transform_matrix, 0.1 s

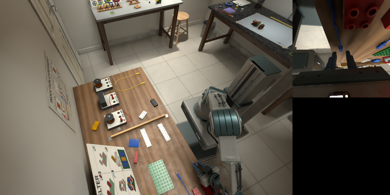R 265 291 30, 15 -70 -70, 98 21 0, 26. Base. Camera 597 372 957, -17 -55 -82, -96 29 0
matrix: -0.147 0.978 0.148 0.265 0.687 0.209 -0.696 0.291 -0.712 -0.001 -0.703 0.030; gripper: 0.026
base: 0.000 0.000 0.000

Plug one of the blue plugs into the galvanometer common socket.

matrix: -0.143 0.980 0.137 0.265 0.694 0.198 -0.692 0.290 -0.706 -0.004 -0.708 0.016
